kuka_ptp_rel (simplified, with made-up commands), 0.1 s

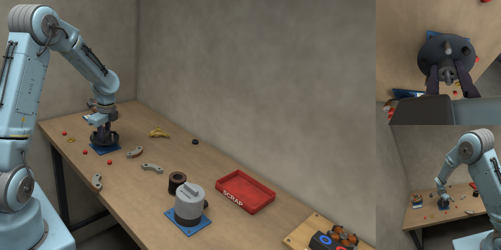R joints -41 26 -16 115 -3 48 74, 450 211 61, 0 -1 -100, -92 -39 0, 30. Torso joints 431. Camera -22 -714 633, 62 64 -46, 75 -66 9

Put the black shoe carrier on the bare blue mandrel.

GRIP(44.6)
